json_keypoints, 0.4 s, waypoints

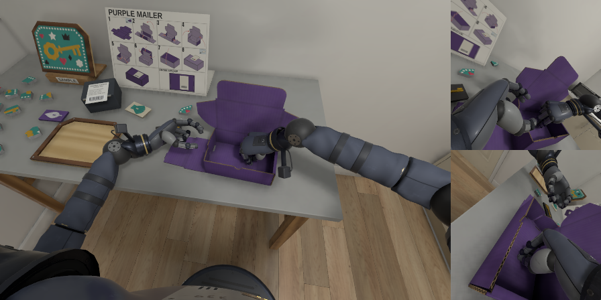R 510 3 17, 17 0 -98, 7 100 1, 0, tips 15 45 123, 25 45 124, 7 50 124, -10 41 58, -21 40 53. L 496 176 114, 0 -98 -19, -100 1 -8, 42, tips 15 -18 124, 24 -75 125, 6 -76 125, -10 -40 66, -21 -39 60. Base. Camera 120 14 602, 58 11 -81, 19 -98 0
{"right": {"points": [488.9, 2.8, 135.3, 509.0, -7.5, 17.0, 510.4, 12.5, 17.2], "thumb": [15.0, 45.4, 123.1], "index": [24.7, 45.2, 123.5], "middle": [7.2, 50.3, 124.1], "ring": [-9.7, 40.9, 58.3], "little": [-21.3, 40.4, 52.7]}, "left": {"points": [495.9, 293.7, 137.0, 465.3, 176.3, 111.6, 527.4, 175.5, 116.5], "thumb": [14.8, -17.9, 124.4], "index": [24.0, -74.8, 125.5], "middle": [6.5, -75.6, 125.5], "ring": [-9.7, -40.3, 66.4], "little": [-21.2, -38.7, 59.9]}, "base": [0.0, 0.0, 0.000]}

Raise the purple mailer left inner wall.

{"right": {"points": [488.2, -0.9, 124.0, 507.7, -12.8, 5.8, 509.1, 7.2, 5.7], "thumb": [19.3, 70.8, 108.6], "index": [20.1, 36.8, 119.0], "middle": [4.4, 39.1, 117.2], "ring": [-10.6, 42.9, 55.8], "little": [-21.3, 41.4, 50.7]}, "left": {"points": [502.8, 297.3, 145.4, 466.9, 183.9, 110.0, 529.5, 179.4, 117.3], "thumb": [14.9, -17.6, 124.4], "index": [24.2, -75.0, 125.4], "middle": [6.5, -75.5, 125.5], "ring": [-9.8, -40.3, 66.7], "little": [-21.0, -38.8, 60.0]}}
